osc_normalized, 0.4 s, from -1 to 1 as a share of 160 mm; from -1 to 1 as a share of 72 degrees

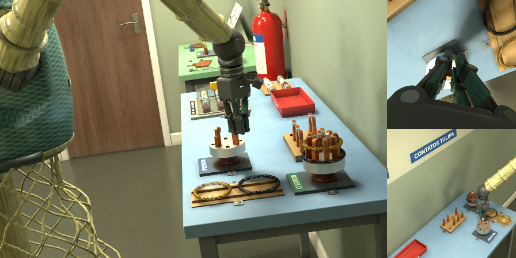R 664 -378 1007, 1 1 -100, -79 -61 -1, 9. Base. Camera 371 -1821 1493, 11 95 -31, 98 -16 -13

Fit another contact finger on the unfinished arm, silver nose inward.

[0.001, -0.002, -0.004, 0.000, 0.000, 0.000, 0.57, 0.000, 0.000, 0.000]
